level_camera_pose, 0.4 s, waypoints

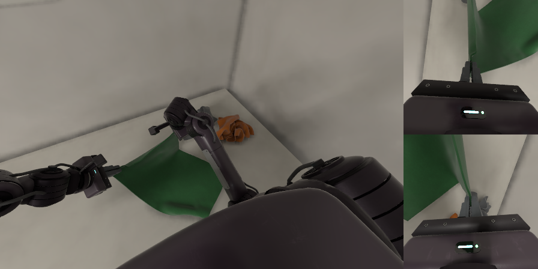R -107 505 409, -20 91 37, -58 -41 71, 4. L -303 507 235, 18 81 56, 51 41 -75, 4. Base. Head -28 52. Camera 1486, 0 79 61, 100 0 0
R473626352480591537442459571004 L424627309518581556551541425004 B500500500 E500500

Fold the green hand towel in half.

R473626352480591537443458571006 L424626309517580557551542425000 E501500
